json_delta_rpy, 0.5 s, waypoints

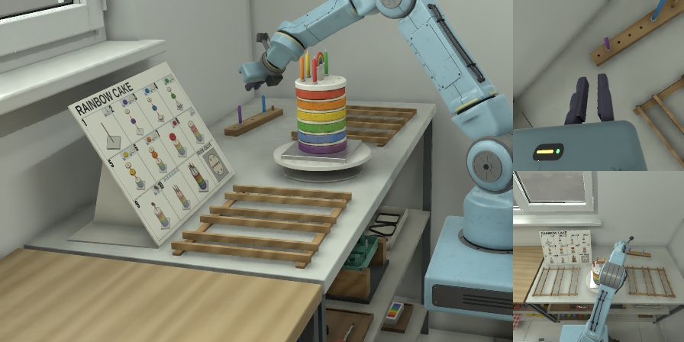R 699 -277 147, 65 -38 -66, -54 -84 -5, 15. Base. Camera -19 1576 570, 35 -88 -31, -94 -35 -5

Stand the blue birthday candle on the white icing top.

{"arm": {"position": {"x": 5.9, "y": -177.8, "z": -68.9}, "rotation": {"roll": -12.7, "pitch": -14.8, "yaw": 6.0}}}
